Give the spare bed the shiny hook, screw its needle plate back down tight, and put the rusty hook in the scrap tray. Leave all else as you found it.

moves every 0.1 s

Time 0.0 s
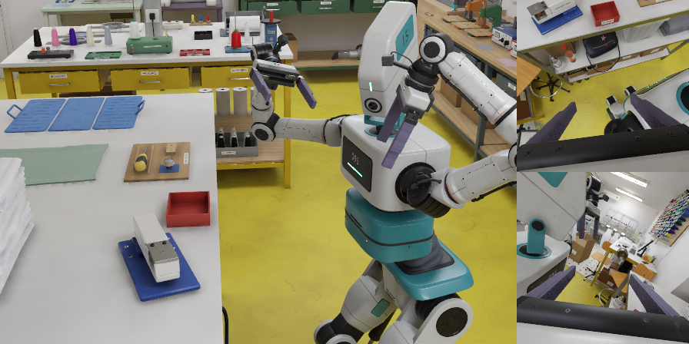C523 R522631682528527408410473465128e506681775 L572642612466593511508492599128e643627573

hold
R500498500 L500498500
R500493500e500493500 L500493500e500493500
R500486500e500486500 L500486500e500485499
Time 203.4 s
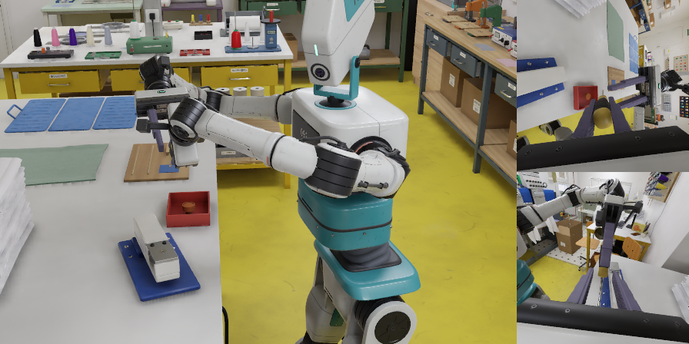C523 R450638611525547415404500471045e463647724 L452639606477559578484419556028e532612518

R504508486e497503491
R503505492e499504496
R501502497500500500497
hold
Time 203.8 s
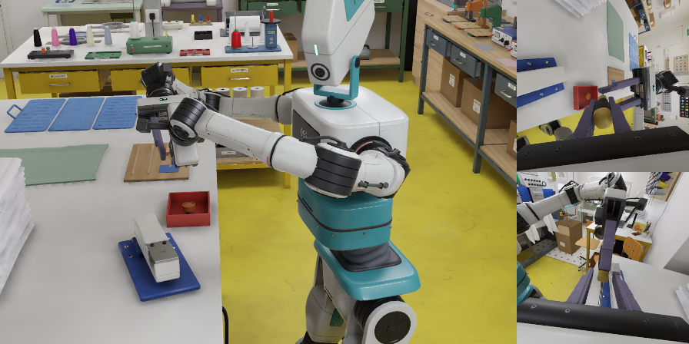C523 R451640607525547415404500471045e462648722 L452639606477559578484419556028e532612518

hold
hold
R500500500500500500465
hold
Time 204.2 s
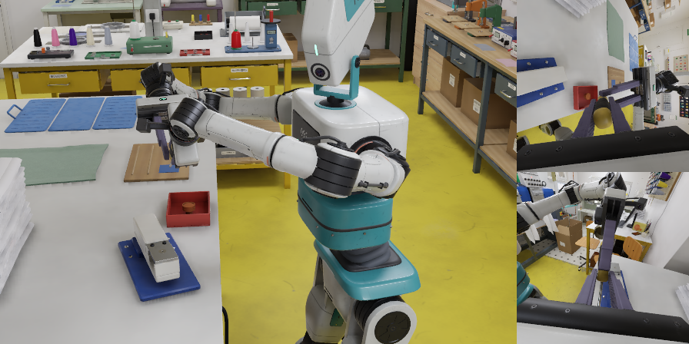C523 R451640607525547415404500471027e462648722 L452639606477558578484419556028e532612518

hold
hold
hold
hold
L500500500500500500526
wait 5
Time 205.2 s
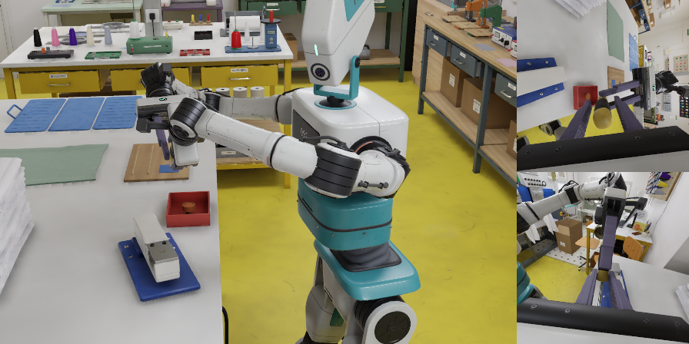C523 R452640607526547415404500471026e462648722 L452639606477558578484419556054e532612518

hold
hold
L501498497
L502495493
L504489486
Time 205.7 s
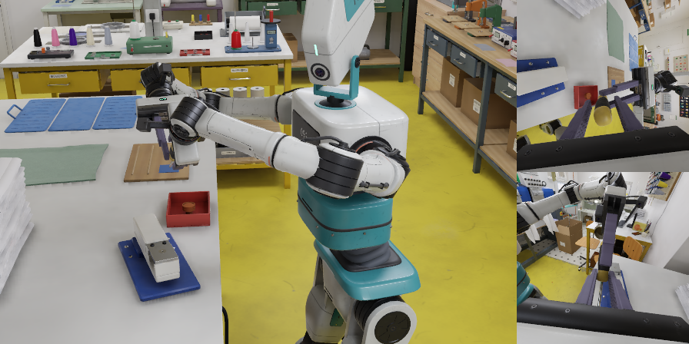C523 R451640607526547415404500471026e462648722 L452637604477559578484419556054e533612517

L507483477
L509479472
L509478470
R499500503 L508480470
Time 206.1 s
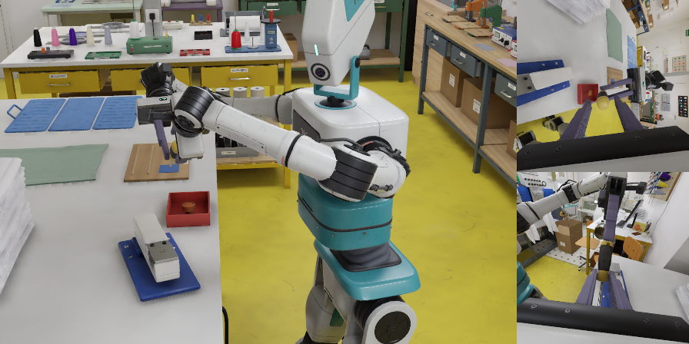C523 R452640607526547415404500471026e462648722 L456629593477558578484419556054e538612515

R497502510501501500500 L508484469
R493504521503501501500 L509489469
R488506534506502501500 L509494468e512502495
R484508547508503501500 L508498471e510501496
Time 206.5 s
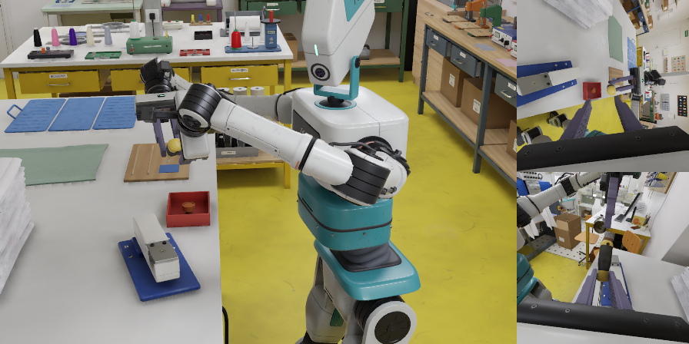C523 R447642619523552418403501474026e464647727 L460624578477558578484419556054e543613512

R481510556509503501500 L506499476
R479511560509503502500 L504500484
R479511561510503502500 L502501493
R479511560510503501500
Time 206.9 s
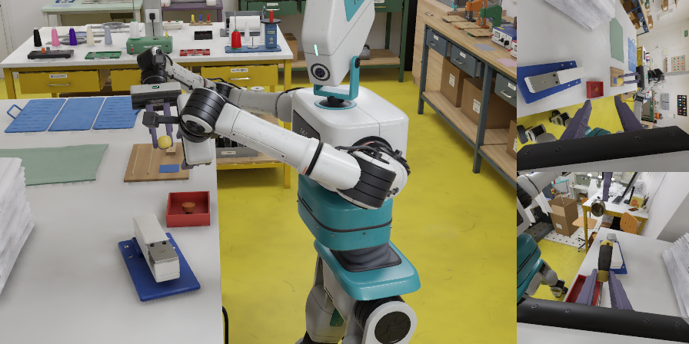C523 R438647644517563425402501479026e470645739 L461624572477558578484419556054e546614511

R480512558509503501500
R481513556509503501500
R482514553509503501500 L500500500
R482515550508502502500
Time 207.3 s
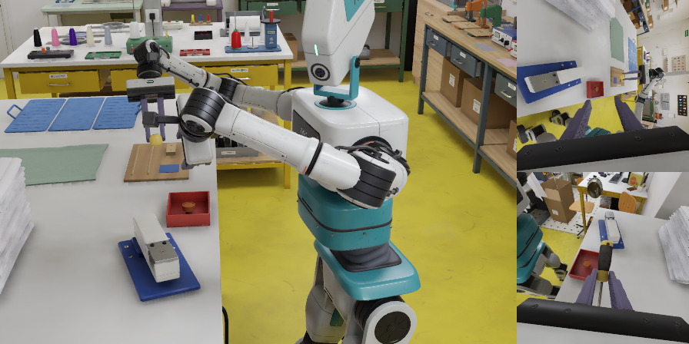C523 R430653668513572432401502483026e475643747 L461624572477558578484419556054e546614511

R483516548507502501500
R484517546506502501500e509497510
R485518544505502501500e508497509
R486518542505502501500
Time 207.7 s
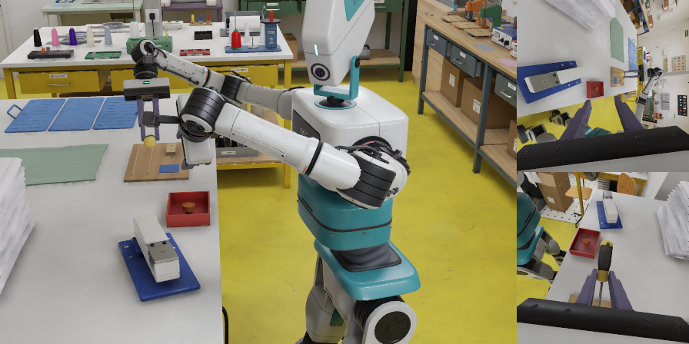C523 R423660688510578438401502486026e479643751 L461624572477558578484419556054e546614511

R486518540505502501500
R486518541505502501500
R486518541505502501500
R486518540505501501500
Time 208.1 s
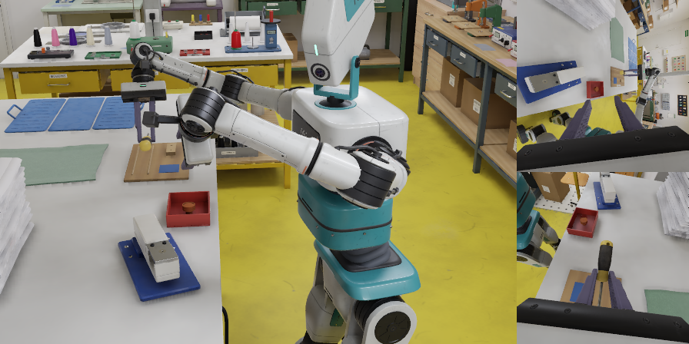C523 R418667704508581442401501489026e481643752 L461624572477558578484419556054e546614511

R486518540505501501500
R486518540505502501500
R486518540505502501500
R488515535505502501500
